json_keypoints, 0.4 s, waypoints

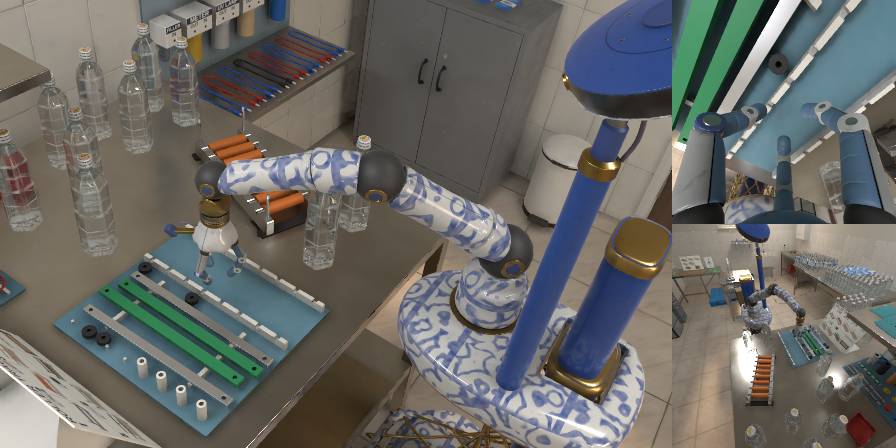R 574 297 104, 1 0 -100, 13 -99 0, 45, tips 0 -31 146, 26 15 147, -26 15 147. Base. Camera -161 1090 1200, 37 -65 -66, -82 -56 9
{"arm": {"points": [573.0, 296.9, 223.9, 570.1, 328.6, 103.7, 578.5, 264.4, 104.0], "thumb": [0.0, -30.5, 146.3], "index": [26.1, 15.2, 146.7], "middle": [-26.3, 15.1, 146.7]}, "base": [0.0, 0.0, 0.000]}

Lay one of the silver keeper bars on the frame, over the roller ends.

{"arm": {"points": [561.3, 354.2, 188.1, 561.6, 387.7, 68.4, 561.3, 323.0, 67.7], "thumb": [0.0, -30.7, 146.3], "index": [26.1, 15.1, 146.4], "middle": [-26.0, 15.0, 146.3]}, "base": [0.3, 0.0, 0.000]}
